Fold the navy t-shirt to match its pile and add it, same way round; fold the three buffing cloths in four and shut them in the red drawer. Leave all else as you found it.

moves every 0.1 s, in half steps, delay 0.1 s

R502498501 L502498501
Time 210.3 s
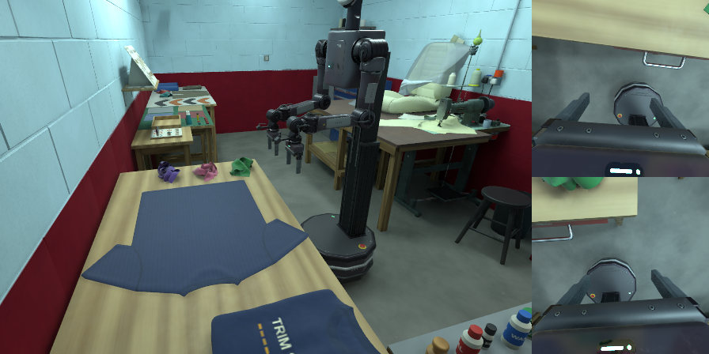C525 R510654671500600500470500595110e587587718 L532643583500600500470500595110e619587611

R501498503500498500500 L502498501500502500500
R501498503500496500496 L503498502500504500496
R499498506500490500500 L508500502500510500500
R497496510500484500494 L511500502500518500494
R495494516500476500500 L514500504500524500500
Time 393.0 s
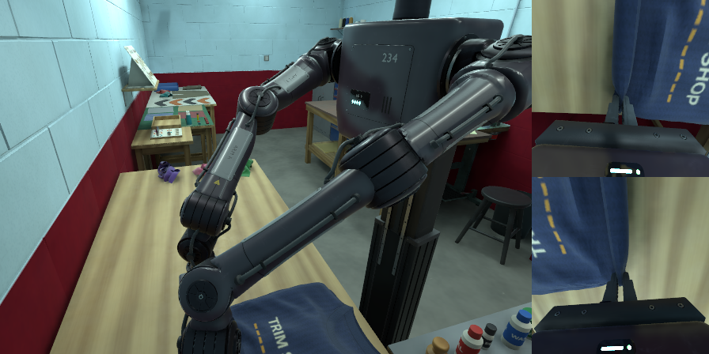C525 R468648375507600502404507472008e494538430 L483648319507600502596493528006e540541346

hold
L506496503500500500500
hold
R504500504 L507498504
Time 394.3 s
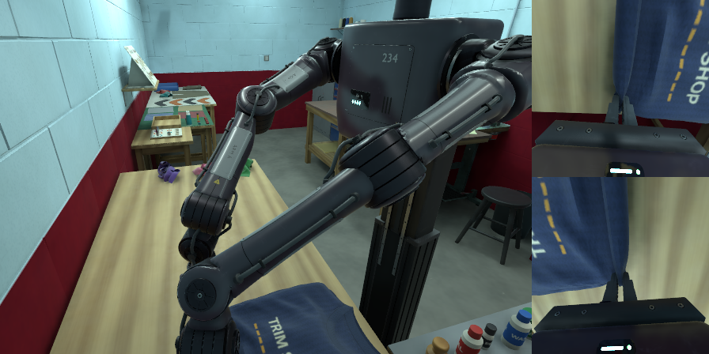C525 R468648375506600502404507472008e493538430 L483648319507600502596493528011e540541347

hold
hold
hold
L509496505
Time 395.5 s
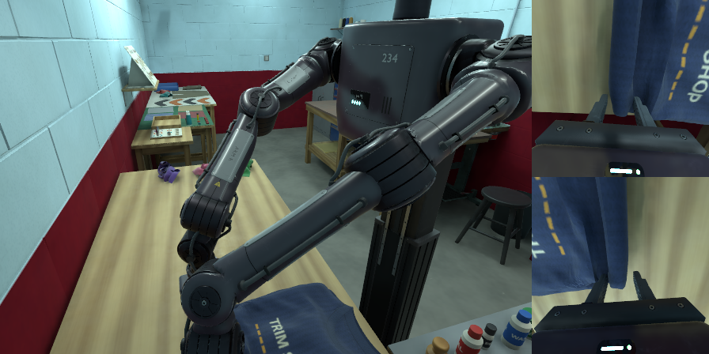C525 R468649374507600503404508472046e495539429 L484649319506600502596494528045e541540344

R502492504499500504500 L506492503499500501500
R499486504499500504500 L506486503497500503500
R499480504497500506500 L506480503497500506500
R499472504497500506500 L503472503497500506500
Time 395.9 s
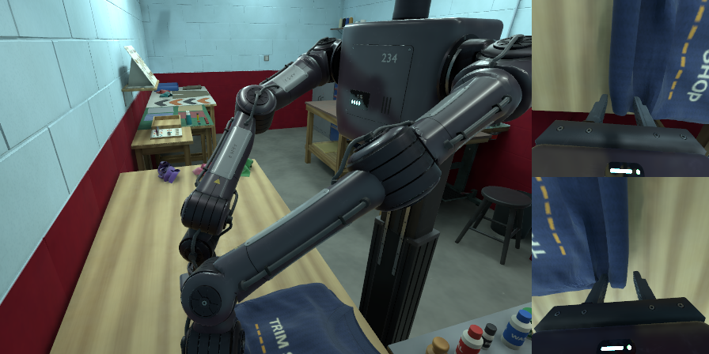C525 R468648374505600502404506472046e493537430 L484648319505600501596495528046e542538341

R500468506497500506500 L501468501497500506500
R499466507497500506500 L500464500499500507500
R498464511499500507500 L503462497499500507500
R497456519498500509500 L508454488498500509500
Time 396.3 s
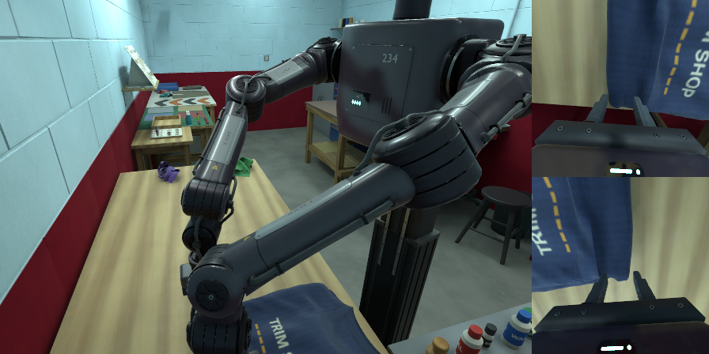C525 R467641374500600500404500472046e487532435 L484642318500600500596500528046e547531332

R494448530498500509500 L513448477498500509500
R496448534497500506500 L514448472496500507500
R496454534497500506500 L513454477497500506500
R497466527 L509466484499500504500
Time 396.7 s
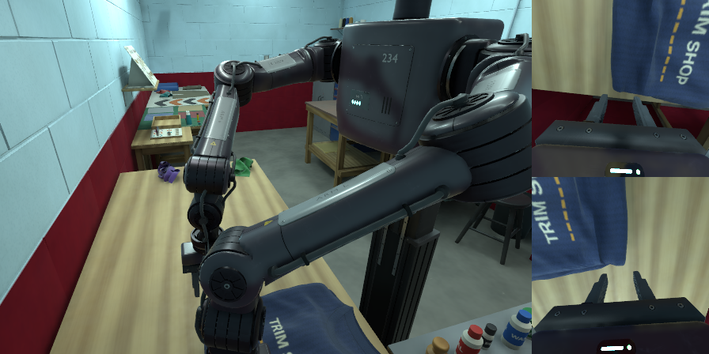C525 R466631379494600498404494472046e479524444 L485631314494600497596507528046e555523322

R498480517 L505478488
R499490507500500500500 L504488496
hold
R502498504
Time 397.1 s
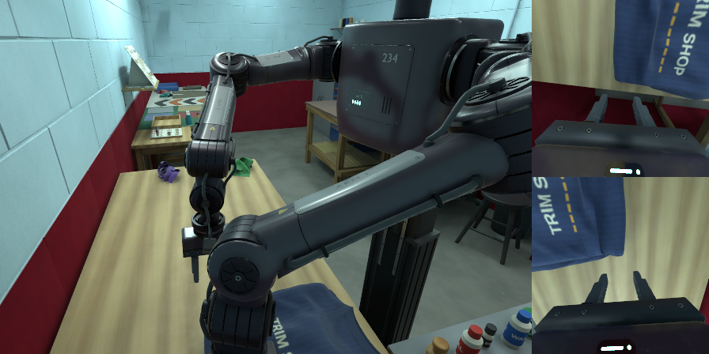C525 R465626383493600497404492472046e477520449 L487626310492600497596509528046e558520319

hold
hold
hold
R501500501
R500502500 L500498503
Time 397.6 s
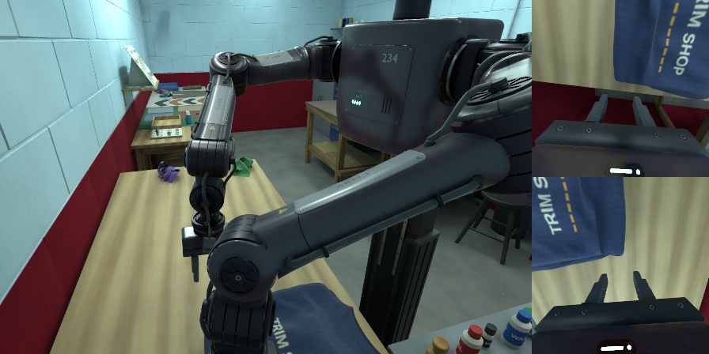C525 R465626383493600498404492472046e476520449 L487626311492600497596509528046e558520319

hold
L502498504
hold
hold
R506498505500500500515 L507498501500500500515
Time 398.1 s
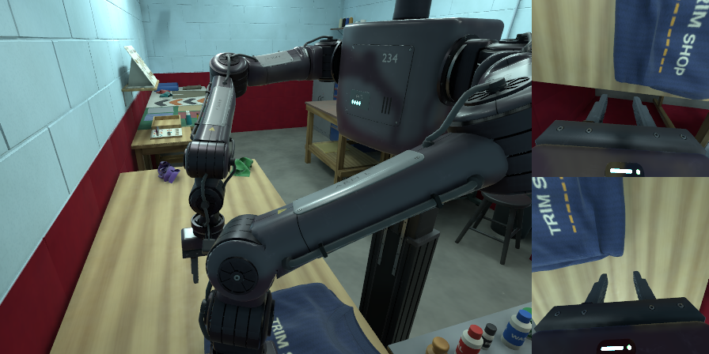C525 R465626382493600498404492472046e477520449 L486626311492600497596509528046e558520319

R512500511 L515500498
R521504516 L528504496
R531506523501500499500e498500509 L539506493501500499500
R544510529501500496500e496498510 L552508491501500496500
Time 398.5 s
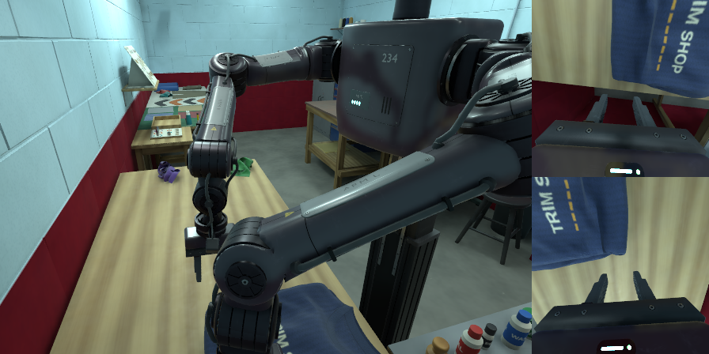C525 R467627384493600498404492472046e476520450 L489627310492600497596508528046e560520318

R548512533e494508519 L559512489501500496500
R551516536501500496500e495514517 L563516490501500496500
R554518536501500496500e496514516 L563516493503500494500
R555520531501500496500e499516510 L564518496503500494500
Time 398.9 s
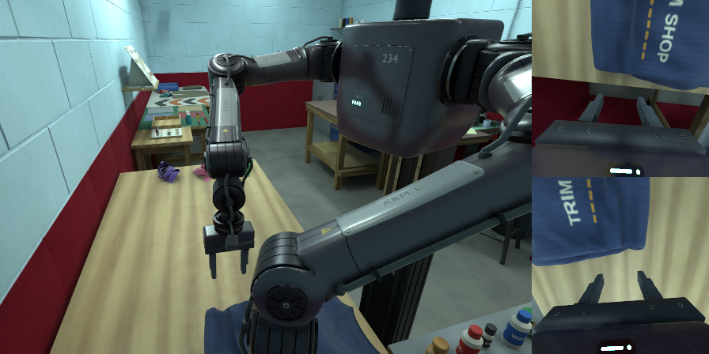C525 R477630390495600499404495472061e475521455 L501630307495600498596505528061e568520313

R555520531501500496500e499516510 L562520500501500496500
R555520529501500496500e500516506 L560520503501500496500
R555522526501500496500e503520500 L561520507501500496500
R559522524e504522498 L564522510
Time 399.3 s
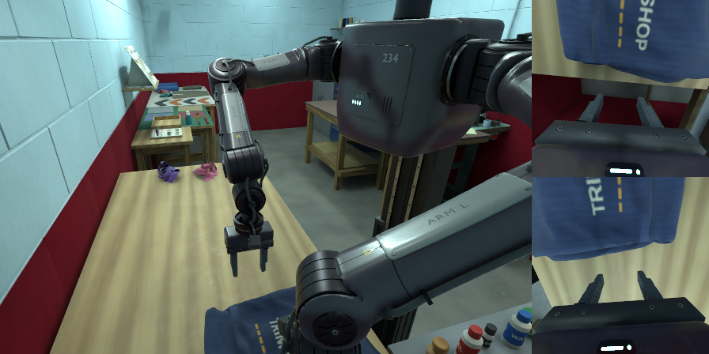C525 R489634397498600500404498472061e474524457 L515634306499600500596501528061e577521310

R565524527e506524497 L569524514
R566526525e507526495 L569526517
R565528524e508528494 L567528518
R553532522e509528490 L559530516e537522498
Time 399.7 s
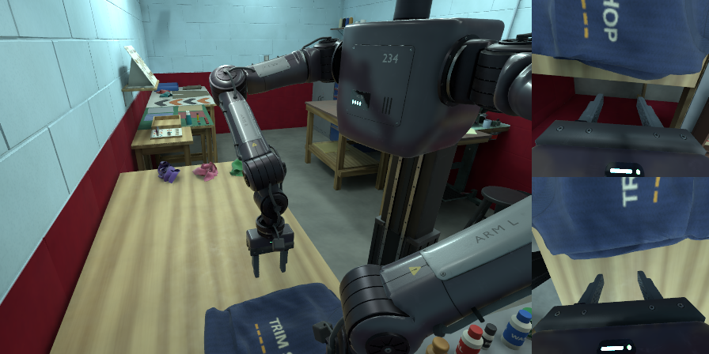C525 R503640402500600500404500472061e475529457 L529640308500600500596500528061e587522307

R542536517 L546534512
R526540510 L529538510
R513542504 L515542508
R506542500 L505542507
